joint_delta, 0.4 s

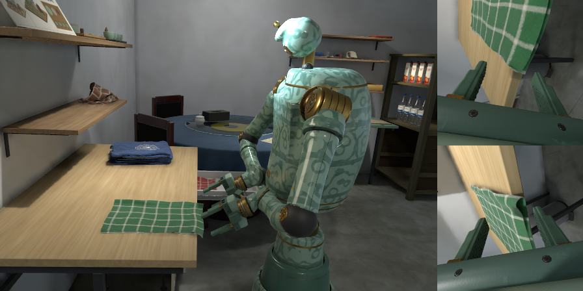R joints 34 32 -100 113 -3 -106 46, 354 -104 837, 87 0 -49, -49 1 -87, 66. L joints 23 33 -87 113 -12 -97 35, 358 107 835, 87 0 -49, -49 -1 -87, 67. Torso joints 391. Base. Camera 383 1146 1397, -4 -96 -26, -100 3 5

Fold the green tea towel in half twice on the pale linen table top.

R475469470392391514572497 L488476467395376531583497 B500500500
